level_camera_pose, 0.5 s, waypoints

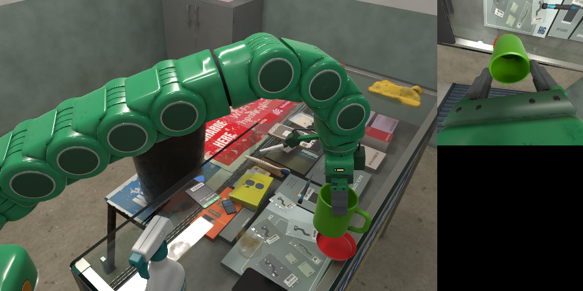R 253 519 497, 21 98 -6, 26 0 97, 78. Camera 1577, 0 62 79, 100 0 0
R563630374521598494526500597078

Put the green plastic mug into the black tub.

R536619410519598491541501591072
